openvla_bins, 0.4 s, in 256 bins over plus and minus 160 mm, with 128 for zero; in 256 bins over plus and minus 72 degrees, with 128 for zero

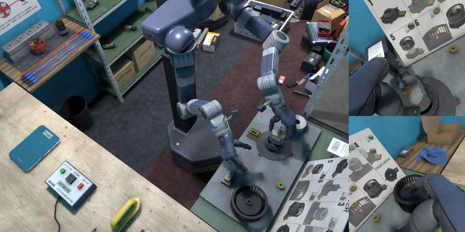R 283 171 1058, 79 51 33, -30 80 -51, 94, tips 15 -8 124, 23 100 126, 7 102 125, -10 40 66, -21 39 59. L 448 72 1156, 0 67 74, -80 -45 40, 53, tips 15 -13 125, 24 -82 125, 5 -81 125, -10 -43 56, -22 -42 51. Base. Camera 2060, -10 -56 -82

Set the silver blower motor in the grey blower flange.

128 128 128 128 128 128 251 128 128 128 128 128 128 128 128 128 128 128 128 128 128 128 128 130 131 128 127 129 102 128 128 128 128 128 128 128 128 128 128 128 128 128 128 128 128 128 128
